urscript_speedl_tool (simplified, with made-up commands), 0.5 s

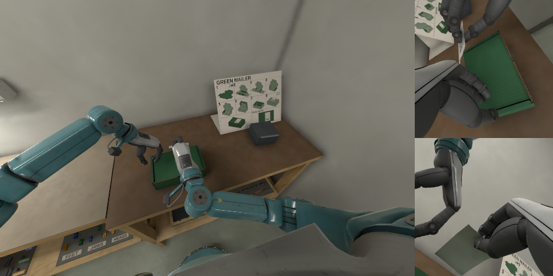R -109 405 335, -27 53 81, -16 -85 50, 0, tips 15 44 123, 21 54 124, 4 54 125. L -223 457 307, -18 97 -19, -79 -25 -55, 21, tips 15 -28 124, 21 -65 125, 4 -65 125. Base. Head -16 47. Camera 585, 0 73 68, 100 0 0

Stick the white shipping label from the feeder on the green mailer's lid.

right: speedl(in_tool([0.000, -0.035, 0.023, 0.00, 0.00, 0.00]), a=5)
right: rq_move(254)
right: set_thumb([0.000, 0.000, 0.000])
right: set_index([0.001, -0.003, 0.000])
right: set_middle([0.000, 0.000, 0.000])
left: speedl(in_tool([0.000, 0.000, 0.000, 0.00, 0.00, 0.00]), a=5)
left: rq_move(198)
left: set_thumb([0.000, 0.000, 0.000])
left: set_index([0.000, 0.000, 0.000])
left: set_middle([0.000, 0.000, 0.000])
set_base([0.000, 0.000, 0.000])
set_head([0.00, 0.00])
